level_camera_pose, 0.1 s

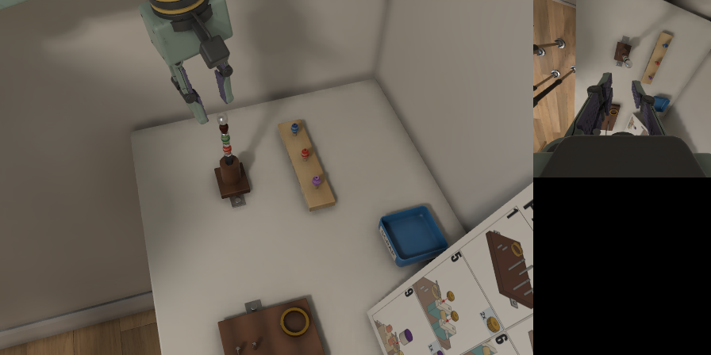R -91 462 469, 8 100 3, 86 -8 50, 32. Camera 1495, -3 81 59, 100 4 0
R477616367508600503586492550032

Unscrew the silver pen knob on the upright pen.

R478619372502600501594497535032
